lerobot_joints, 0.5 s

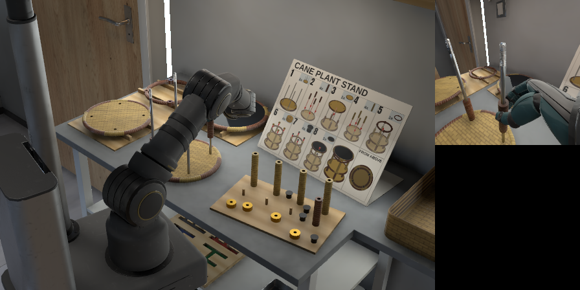R joints -10 49 23 81 58 30 -44, 504 383 146, -37 57 -73, 84 55 0, 16, tips 14 25 104, 18 53 105, 4 54 105. Torso joints 583. Base. Camera -338 -874 1005, 48 70 -53, 83 -56 1
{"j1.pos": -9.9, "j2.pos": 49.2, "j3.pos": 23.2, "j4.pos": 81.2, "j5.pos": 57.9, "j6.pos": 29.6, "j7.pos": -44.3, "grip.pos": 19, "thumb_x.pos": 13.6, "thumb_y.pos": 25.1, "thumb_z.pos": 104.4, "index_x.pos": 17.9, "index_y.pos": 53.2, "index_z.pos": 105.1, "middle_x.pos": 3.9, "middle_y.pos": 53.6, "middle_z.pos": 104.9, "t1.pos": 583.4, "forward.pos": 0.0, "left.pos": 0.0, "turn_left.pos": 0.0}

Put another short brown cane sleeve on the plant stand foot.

{"j1.pos": -7.6, "j2.pos": 58.5, "j3.pos": 26.7, "j4.pos": 79.8, "j5.pos": 61.1, "j6.pos": 25.2, "j7.pos": -54.5, "grip.pos": 1, "thumb_x.pos": 13.8, "thumb_y.pos": 28.4, "thumb_z.pos": 103.6, "index_x.pos": 17.8, "index_y.pos": 51.4, "index_z.pos": 104.6, "middle_x.pos": 3.9, "middle_y.pos": 52.7, "middle_z.pos": 104.6, "t1.pos": 583.3, "forward.pos": 0.0, "left.pos": 0.0, "turn_left.pos": 0.0}
